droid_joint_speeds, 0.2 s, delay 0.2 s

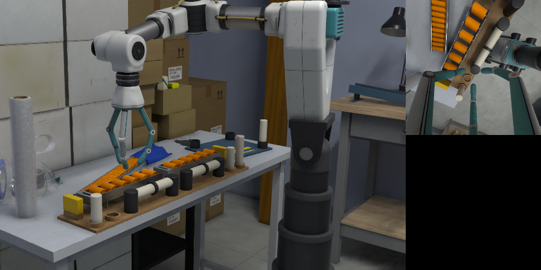R joints 94 8 -104 87 -87 77 93, 455 116 893, 0 0 -100, -97 26 0, 44, tips 0 -28 199, 25 14 199, -24 14 199. Torso joints 368. Base. Camera -218 1335 1307, 35 -91 -24, -93 -36 2

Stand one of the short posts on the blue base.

[-0.13, -0.51, 0.02, -0.72, 0.02, 0.04, -0.19, 0.75, 0.000, 0.000, 0.000, 0.000, 0.000, 0.000, 0.000, 0.000, 0.000, 0.000, 0.000, 0.000, 0.00]
